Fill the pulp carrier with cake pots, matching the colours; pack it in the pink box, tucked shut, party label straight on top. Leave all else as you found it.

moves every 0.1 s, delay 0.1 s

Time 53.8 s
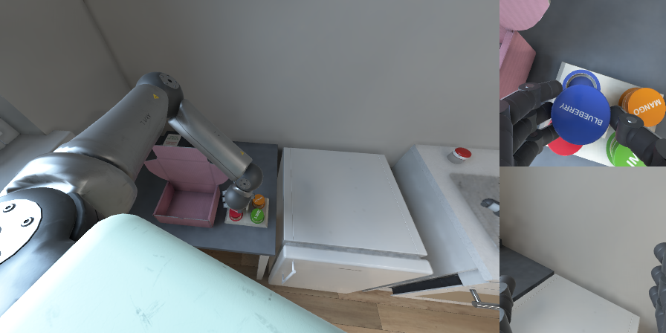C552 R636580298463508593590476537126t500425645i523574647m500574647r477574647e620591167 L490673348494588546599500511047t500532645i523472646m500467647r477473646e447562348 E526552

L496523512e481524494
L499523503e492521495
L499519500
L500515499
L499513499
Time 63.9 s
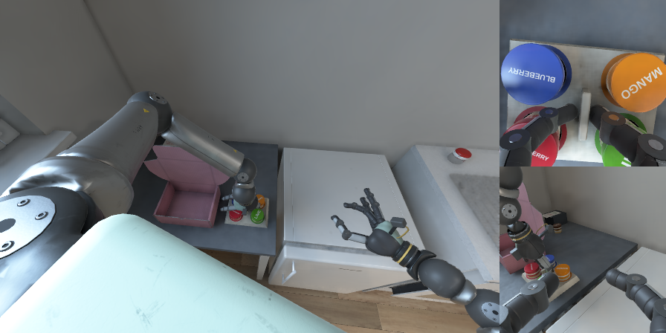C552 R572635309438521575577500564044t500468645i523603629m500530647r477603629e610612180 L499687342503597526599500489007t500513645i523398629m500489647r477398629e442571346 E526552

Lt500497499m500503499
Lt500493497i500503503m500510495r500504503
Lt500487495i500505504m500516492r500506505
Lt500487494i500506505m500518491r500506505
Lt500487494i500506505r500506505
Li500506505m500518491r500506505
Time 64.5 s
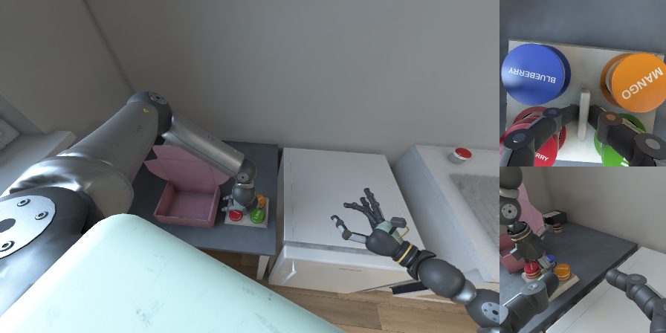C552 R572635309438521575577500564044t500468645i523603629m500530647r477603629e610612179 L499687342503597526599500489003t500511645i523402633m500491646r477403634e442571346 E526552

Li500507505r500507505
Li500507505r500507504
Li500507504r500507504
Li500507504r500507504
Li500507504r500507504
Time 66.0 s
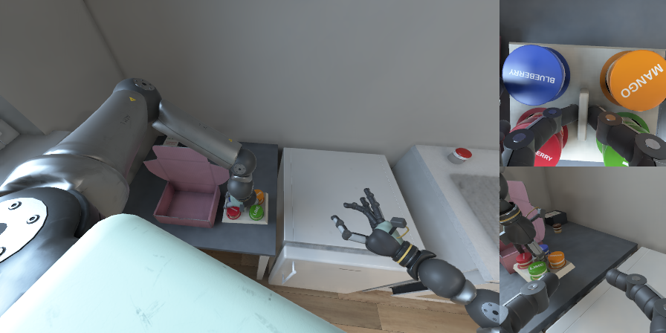C552 R572635309437521575577500564044t500468645i523603629m500530647r477603629e610612179 L495668338503596526599500489003t500511645i523421645m500491646r477421645e433559347 E526552

L450475495e445482484
L446482502e435486475
L444488506
L443490507e425500452
L444491507
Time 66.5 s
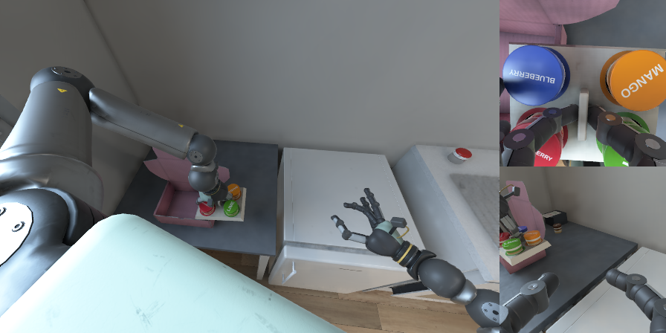C552 R572634309438521575577500564044t500468645i523603629m500530647r477603629e610612179 L468658338503597526599500489003t500511645i523421645m500491646r477421645e398553331 E526552

L443493506
L445496506
L448501505501500501500
L464509503
L480514502
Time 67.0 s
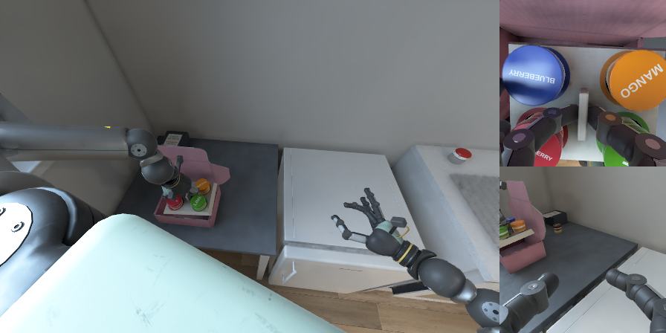C552 R572634309438521575577500564044t500468645i523603629m500530647r477603629e611612180 L440657342503597526599500490003t500511645i523421645m500491646r477422645e374555301 E526552

L493510501
L498503500
hold
hold
hold
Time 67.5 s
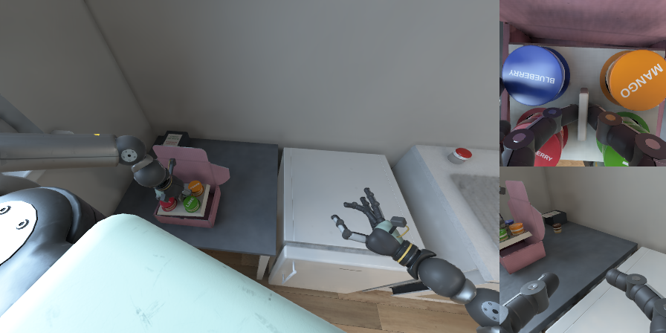C552 R572635309438521575577500564044t500468645i523603629m500530647r477603629e610612180 L437661342503597526599500489003t500511645i523421645m500491646r477422645e373555300 E526552

hold
L501498499
L502498499
hold
hold
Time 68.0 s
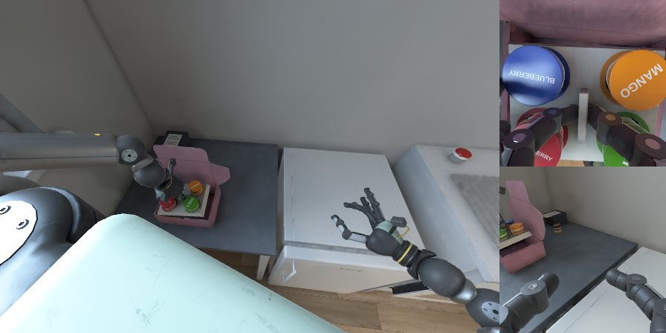C552 R572635309438521575577500564044t500468645i523603629m500530647r477603629e610612180 L437661342503597526599500489003t500511645i523421645m500491646r477422645e373555300 E526552

L500499498
hold
L501503502500501500500
L502510509500503500500
L502519511500503500500
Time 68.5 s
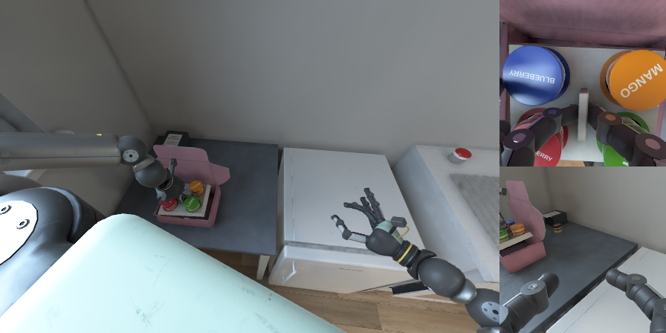C552 R572634309438521575577500564044t500468645i523603629m500530647r477603629e610612180 L438663344503597526599500487003t500511645i523421645m500491646r477422645e374555303 E526552

L501526507
L500531503
L500532500
L500528499
L500523498
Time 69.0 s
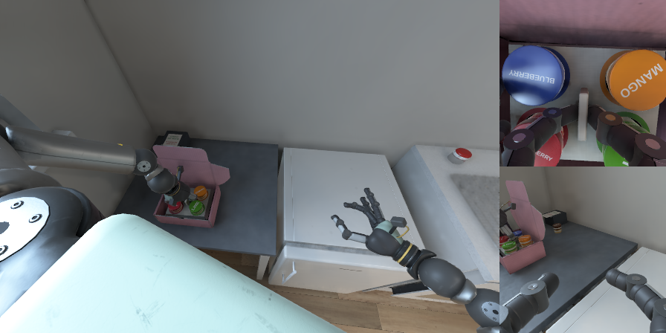C552 R572635309438521575577500564044t500468645i523603629m500530647r477603629e610612180 L438680346503597526599500486003t500511645i523421645m500491646r477422645e381558313 E526552

L501517499
L500513499
L500508498
L500503498
hold
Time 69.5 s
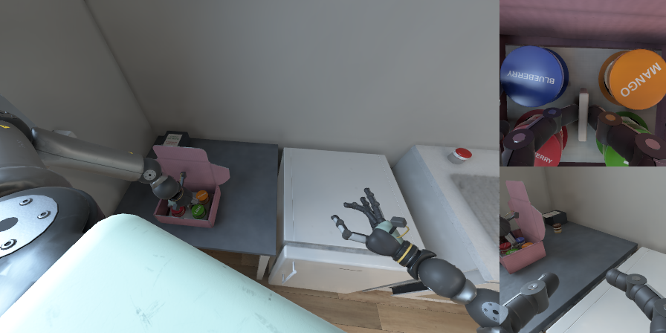C552 R572635309438521575577500564044t500468645i523603629m500530647r477603629e610612180 L438686347503597526599500486002t500511644i523421645m500491646r477421644e383560316 E526552

hold
hold
Lt500505499m500497500r500500501
Lr500500501
Lm500497500r500501500
Lt500505498m500497499
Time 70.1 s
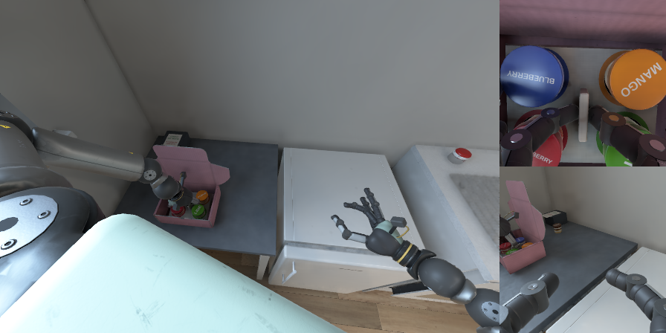C552 R572635309438521575577500564044t500468645i523603629m500530647r477603629e610612180 L438686347503597526599501486008t500515644i523421645m500489646r477418644e384560316 E526552

Lt500506500m500497499
Lt500504501m500497499
hold
Lt500501502m500493502
Lt500500502m500492502
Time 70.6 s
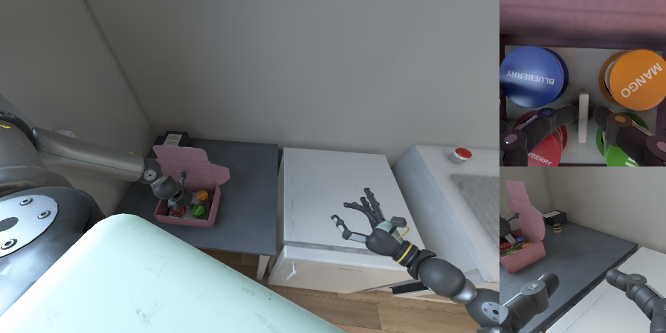C552 R572635309438521575577500564044t500468645i523603629m500530647r477603629e610612180 L438686347503597526599500486015t500519644i523421645m500486645r477420644e383560316 E526552

Lm500492502
Lm500492502
Lt500499501
Lt500499500
hold
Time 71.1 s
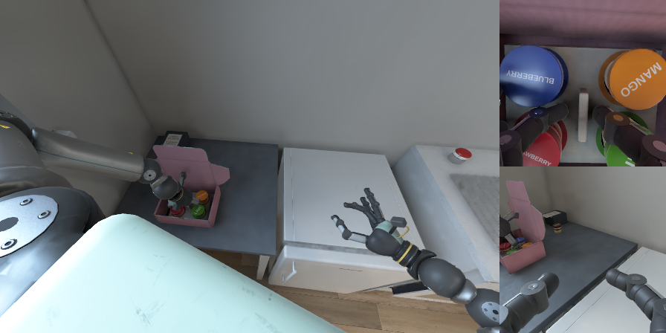C552 R572635309438521575577500564044t500468645i523603629m500530647r477603629e610612180 L438686346503597526599500486023t500518646i523421645m500478647r477420644e383560316 E526552

L500493499
L500480499t500502498m500507498
L500465500500499499500
L500454499500496498500t500502499m500505498
L501456499500488495500t500502500m500500501
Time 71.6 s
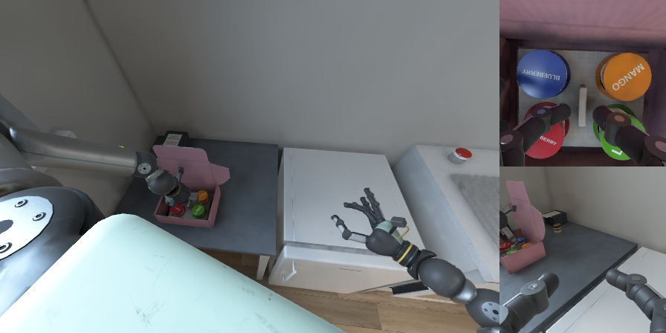C552 R572634309438521575577500564044t500468645i523603629m500530647r477603629e610612180 L438673346504597525599499488019t500519644i523421645m500483646r477420644e377556308 E526552

L501475499500487494500m500498501
L501493500t500501501m500498501
Lt500501501
hold
hold
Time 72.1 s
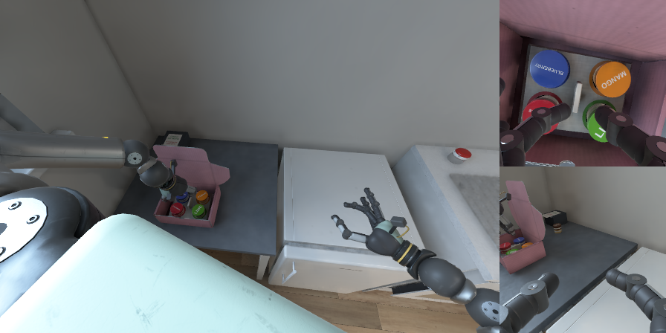C552 R572635309438521575577500564044t500468645i523603629m500530647r477603629e610612180 L438667347507596526600493500022t500521645i523421645m500481647r477420644e375555304 E526552

hold
L504497498500492497500
L509495498499483493500
L515493498498475488500
L519492498498469485500
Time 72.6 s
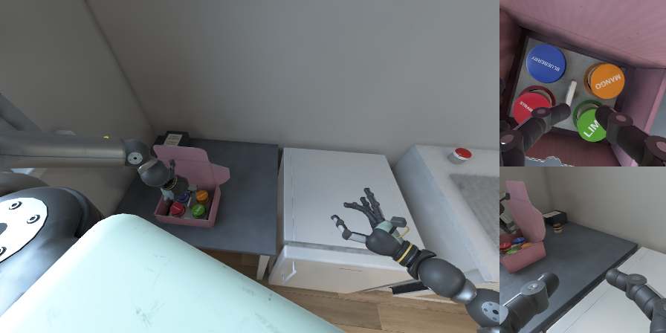C552 R572635309438521575577500564044t500468645i523603629m500530647r477603629e610612180 L442666346510596526596484522023t500521645i523421645m500481647r477420644e375555304 E526552

L520491498497464484500
L521491497496462483500
L522492497496461482500
L522494497496461481500
L521495497495462481500
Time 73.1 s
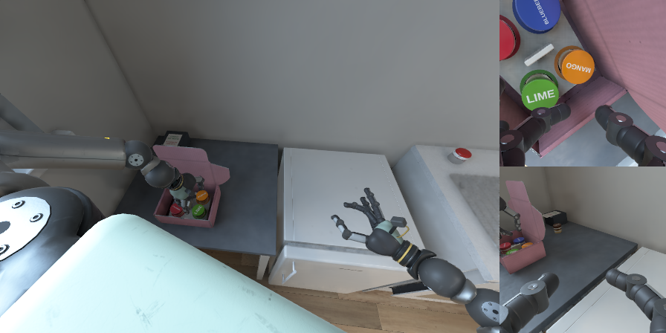C552 R572635309438521575577500564044t500468645i523603629m500530647r477603629e610612180 L454662345521593530550463579023t500521645i523421645m500481647r477420644e375555305 E526552

L521495497494463480500
L521496498493462480500
L521496498493463480500
L522497498492463479500
L521497498491464478500
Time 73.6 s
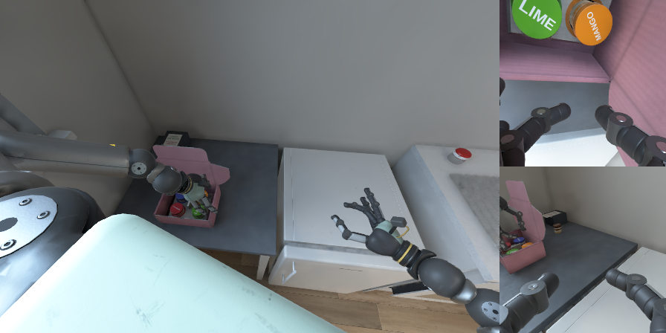C552 R572635309438521575577500564044t500468645i523603629m500530647r477603629e610612180 L465660345531588537474471592023t500521645i523421645m500481647r477420644e377556308 E526552

L521497497490464478500
L521496497490465478500
L521496497490466477500
L521497497489466476500
L521497498488466476500
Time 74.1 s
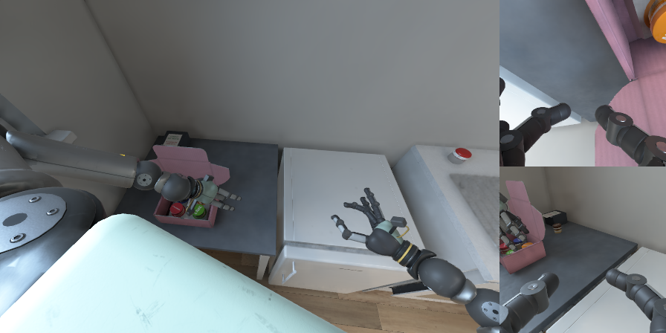C552 R572635309438521575577500564044t500468645i523603629m500530647r477603629e610612180 L477658344540581543418511556023t500521645i523421645m500481647r477420644e380559312 E526552

L522497498487467475500e510508513
L522497498487468475500e513509515
L522498499487468475500
L522499498486469474500
L521499498487470474500
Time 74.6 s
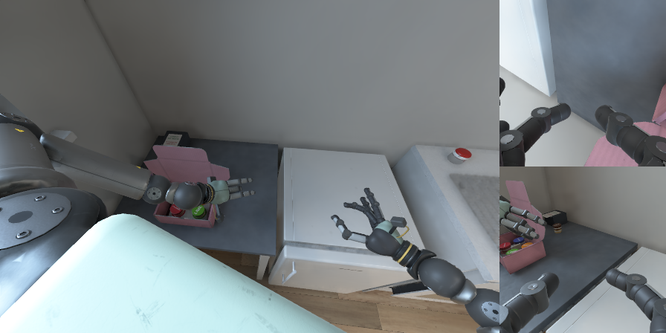C552 R572635309438521575577500564044t500468645i523603629m500530647r477603629e610612180 L489658343548572550419558494023t500521645i523421645m500481647r477420644e387566319 E526552

L520499498487472475500
L519499498488475477500
L515499499491480482500
L510499499494486487500
L505499499497493493500
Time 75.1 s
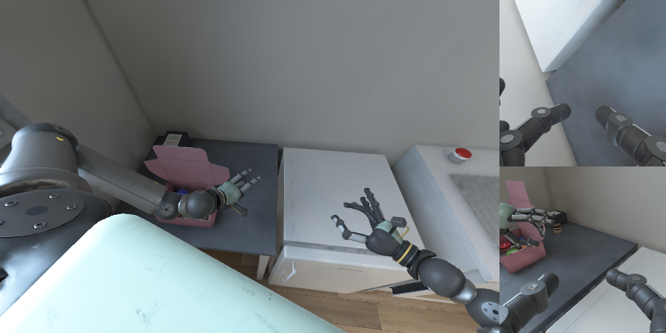C552 R572635309438521575577500564044t500468645i523603629m500530647r477603629e610612180 L498657343550565557456576453023t500521645i523421645m500481647r477420644e394576323 E526552

hold
hold
hold
hold
L499500499
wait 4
Le496505494
